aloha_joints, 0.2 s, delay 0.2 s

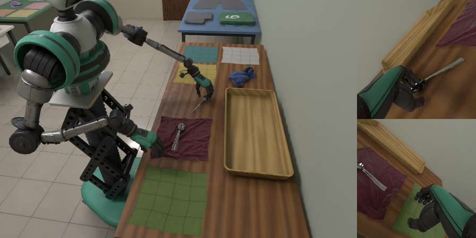R joints -29 23 -7 135 0 -61 24, 334 -203 901, 9 1 -100, 100 0 9, 50, tips 15 14 124, 21 79 125, 4 79 125, -13 80 122, -28 81 110. L joints 26 52 -46 71 81 -28 -30, 513 349 803, 7 -3 -100, -91 42 -7, 39, tips 15 -20 124, 21 -74 125, 4 -74 126, -12 -76 122, -27 -77 109. Torso joints 379. Base. Camera 575 -858 1680, -14 74 -66, 99 15 -3
[0.452, 0.906, -0.803, 1.234, 1.412, -0.491, -0.519, 0.41, 0.015, -0.020, 0.124, 0.021, -0.074, 0.125, 0.004, -0.074, 0.126, -0.012, -0.076, 0.122, -0.027, -0.077, 0.109, -0.509, 0.397, -0.126, 2.357, 0.005, -1.067, 0.415, 0.52, 0.015, 0.014, 0.124, 0.021, 0.079, 0.125, 0.004, 0.079, 0.125, -0.013, 0.080, 0.122, -0.028, 0.081, 0.110, 0.379, 0.000, 0.000, 0.000]

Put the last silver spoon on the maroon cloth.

[0.451, 0.895, -0.802, 1.217, 1.420, -0.488, -0.537, 0.42, 0.015, -0.019, 0.124, 0.021, -0.075, 0.125, 0.004, -0.074, 0.126, -0.012, -0.076, 0.122, -0.027, -0.077, 0.109, -0.508, 0.397, -0.126, 2.357, 0.005, -1.067, 0.415, 0.52, 0.015, 0.014, 0.124, 0.021, 0.078, 0.125, 0.004, 0.078, 0.125, -0.013, 0.080, 0.122, -0.028, 0.081, 0.110, 0.379, 0.000, 0.000, 0.000]
